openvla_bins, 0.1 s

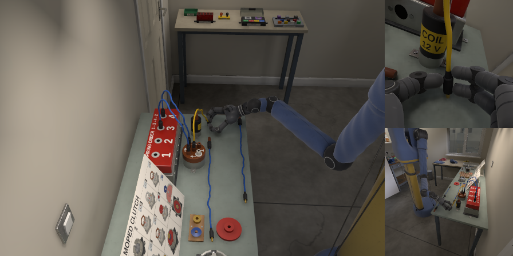R 84 -27 1772, -88 33 34, -9 -83 56, 13, tips 0 -20 159, 15 13 161, -15 17 160. Base. Camera 1193, -1 -75 -66

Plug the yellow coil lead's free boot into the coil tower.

128 128 128 128 128 128 18 128 128 128 128 126 128 128 128 128 128 128 128
